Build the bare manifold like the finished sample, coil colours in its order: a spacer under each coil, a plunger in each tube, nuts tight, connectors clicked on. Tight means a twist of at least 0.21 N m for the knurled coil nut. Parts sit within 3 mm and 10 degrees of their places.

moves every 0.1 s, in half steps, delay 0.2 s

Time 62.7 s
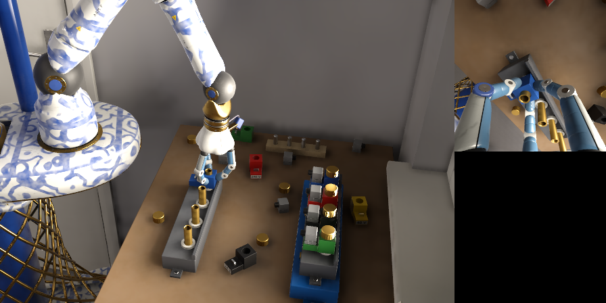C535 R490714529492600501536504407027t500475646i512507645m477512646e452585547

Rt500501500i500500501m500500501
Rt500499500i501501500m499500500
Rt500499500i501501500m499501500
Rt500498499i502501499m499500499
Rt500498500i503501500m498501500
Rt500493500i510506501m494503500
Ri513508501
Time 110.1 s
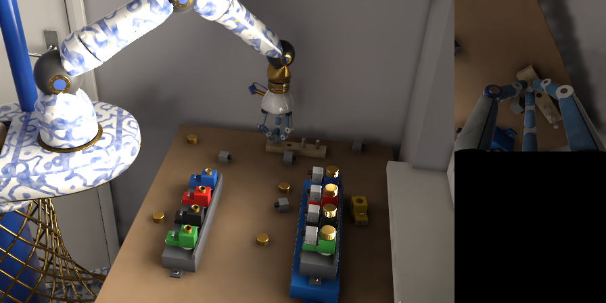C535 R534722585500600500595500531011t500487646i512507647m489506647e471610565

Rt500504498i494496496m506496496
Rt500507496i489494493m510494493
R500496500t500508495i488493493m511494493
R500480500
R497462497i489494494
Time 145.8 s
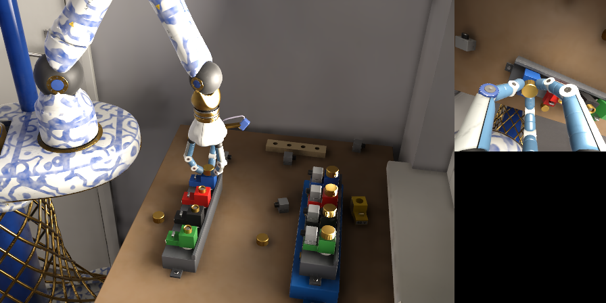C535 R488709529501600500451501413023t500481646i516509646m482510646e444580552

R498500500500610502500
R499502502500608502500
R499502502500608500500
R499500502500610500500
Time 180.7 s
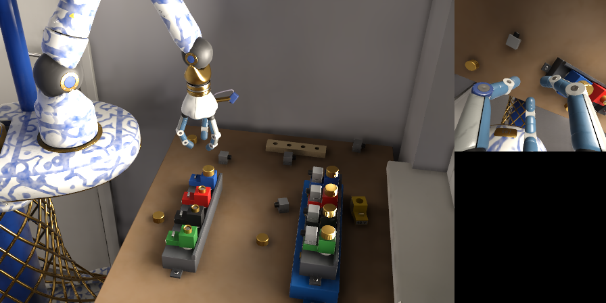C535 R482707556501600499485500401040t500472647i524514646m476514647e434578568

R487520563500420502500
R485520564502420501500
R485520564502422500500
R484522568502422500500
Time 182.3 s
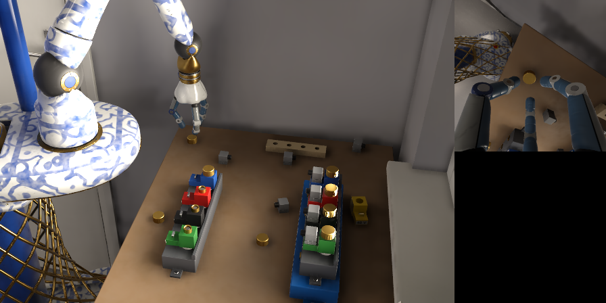C535 R474719594500600500598500480040t500472647i524514646m476514647e439584578

R500538500498500500500
R500540500
R500534500
R500524498
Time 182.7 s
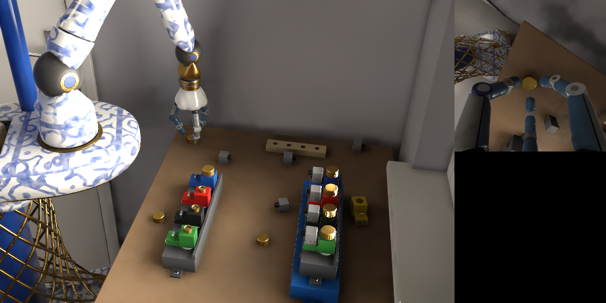C535 R474726594500600500598500480040t500472647i524514646m476514647e442588581

hold
R500502500
hold
hold
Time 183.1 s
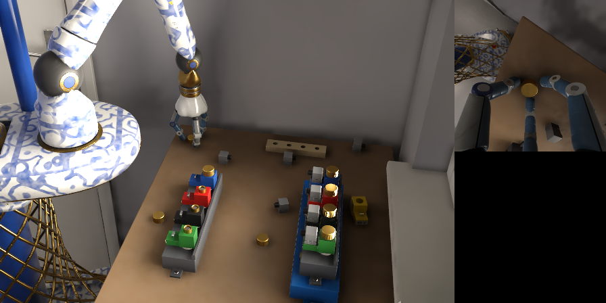C535 R474730594500600500598500480040t500472647i524514646m476514647e446591583

Rt500505500i496498500m504497500
hold
Rt500505500i496498500
Rt500505500i496498500m504498500
Rt500505500i496498500m504498500
Rt500505500i496498500m504498500
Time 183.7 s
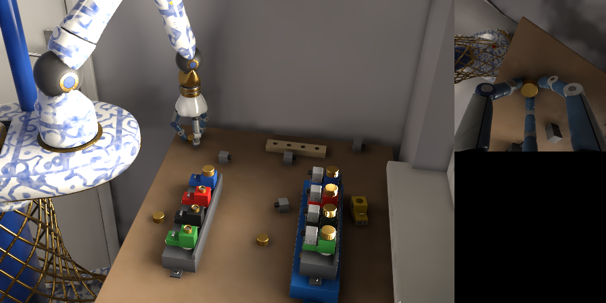C535 R474730594500600500598500480032t500477647i521512646m479512647e446591582

Rt500501500i496498500m502499500
Rt500503499i497499499m503498499
Rt500507497i492496496m508495496
Rt500511495i488493493m513493493
R500494498500496500500t500509496i491494495m510494495
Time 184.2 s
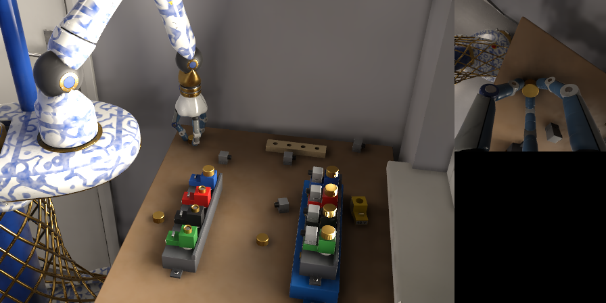C535 R474730594500600500598500480026t500480647i518510647m482511647e446591582

R500480498500490500500
R501470489500472500500i492495496
R504470474500448500500
R506470459500430500500
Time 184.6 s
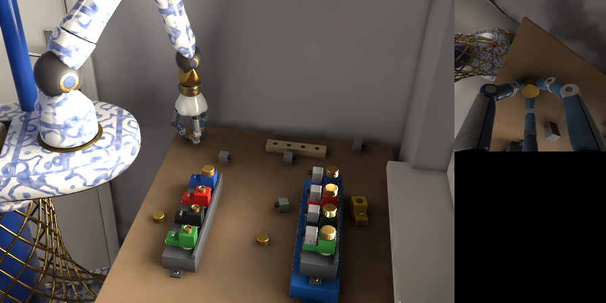C535 R474728594500600500599500483023t500481647i517510646m483510646e445590582

R506468451500420500500t500509496i489494495m511493495
R506468445500418500500t500510496i488493494m513492494
R507470440500418500500t500511495i487492493m513492493
R508472436498416500500
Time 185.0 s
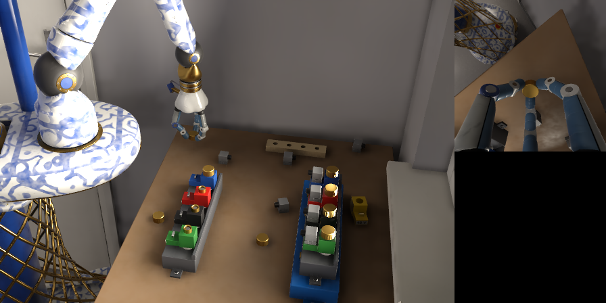C535 R475722587500600500595500530023t500481647i517510646m483510646e444584571

R508472436498418500500
R508474436498420500500i487493494
R508474434500420500500
R508474434500420500500
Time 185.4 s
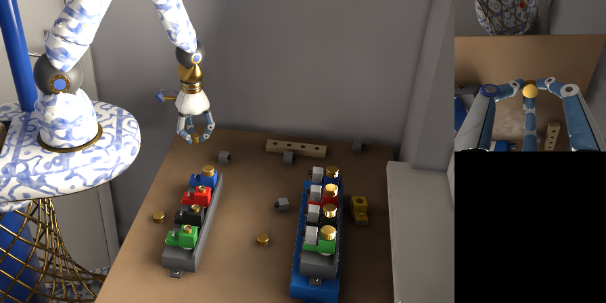C535 R476716573500600500561500579023t500481646i517510646m483510646e443580557

R507474432498418500500
R509478430498420500500
R509478430498422500500
R509480430500422500500
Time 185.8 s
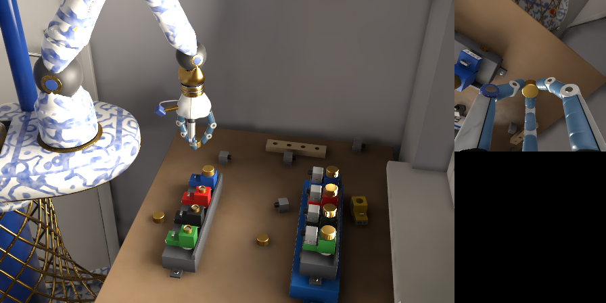C535 R478710559500600500506500600023t500481646i517510646m483510646e439577544

R509482430500420500500
R508482428498422500500
R508484426498422500500
R509488423500422500500
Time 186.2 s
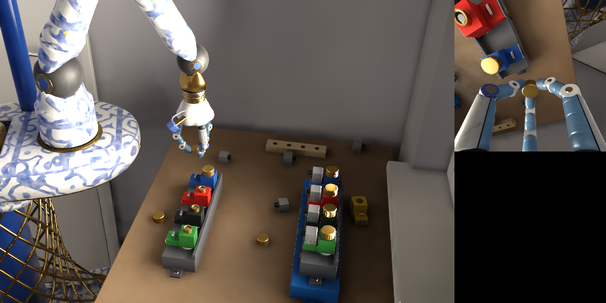C535 R480706544500600501450500587023t500481646i517510646m483510646e435576532

R511490421500424500500
R511496421498426500500
R508502419498430500500
R507508430500442500500e490522438
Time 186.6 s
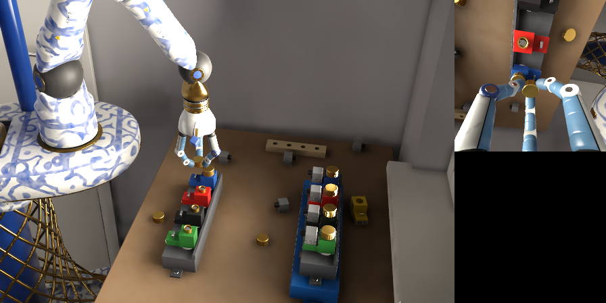C535 R482703528500600501411500547023t500481646i517510646m483510646e431576522

R506510445500458500500e490524438
R504508466498478499500e493518458
R503504487498492499500e497508482
Re500502498
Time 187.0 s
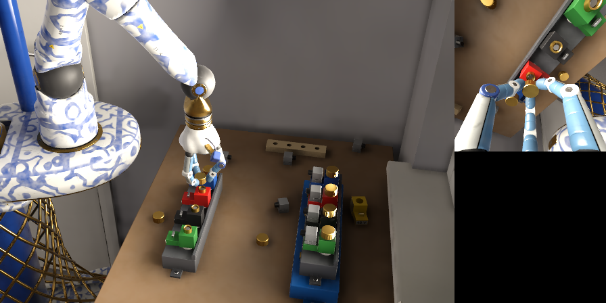C535 R483704513499600501400499505023t500481646i517510646m483510646e429581509

hold
hold
R500504502502500500500
R503508503
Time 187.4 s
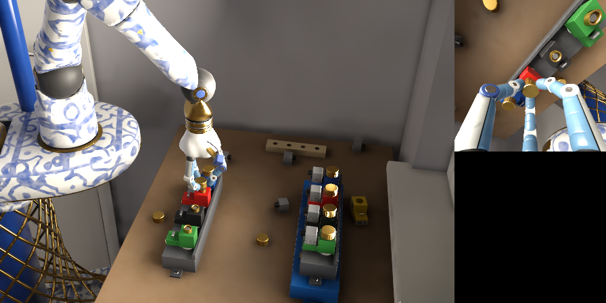C535 R484705511500600500400500502023t500481646i517510646m483510646e429582507

R503510503e504510484
R500512502e503512481
R500512500e504510483
R500512500e505510486
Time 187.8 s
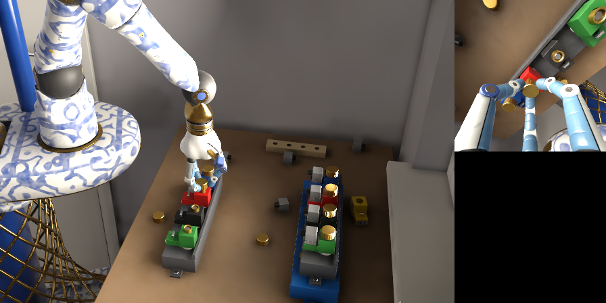C535 R484707512500600501400500502023t500481646i517510646m483510646e429583505

R500508500
hold
hold
R500500500500546500500
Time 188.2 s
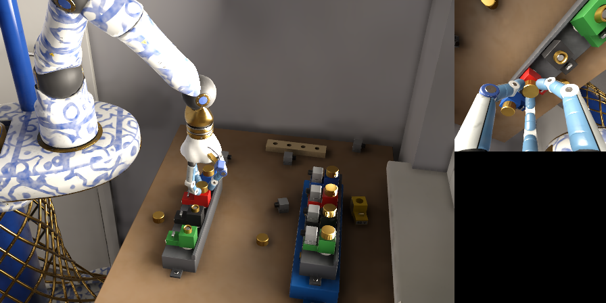C535 R484709512500600501400500502023t500481646i517510646m483510646e430585502

R500500500502590500500
R500502500502606500500
R500502500500608500500m512491493
R500500502500608502500
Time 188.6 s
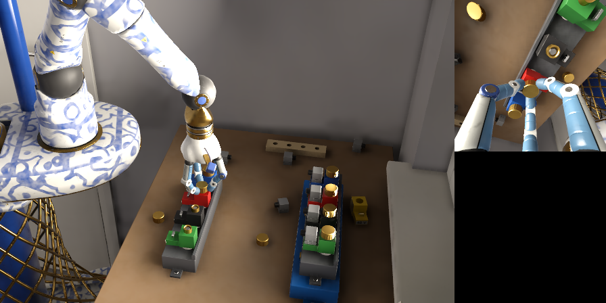C535 R484709512501600501406500533023t500481646i517509646m483510646e431584505

R500500502500608502500
R500500500500610502500
R500500502500610500500
R500500502500610500500m511491494
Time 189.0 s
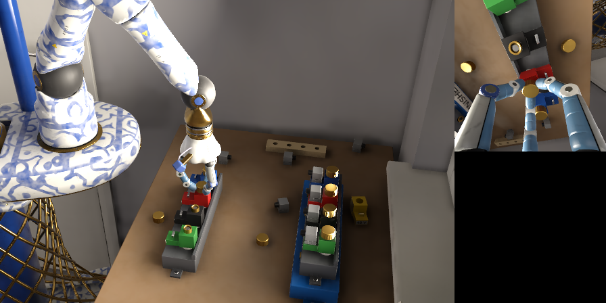C535 R484709512501600501458499591023t500481646i517509646m483510646e434581512

R500500502502608501500
R500500502502608501500
R500500502500608500500
R502500501500608500500
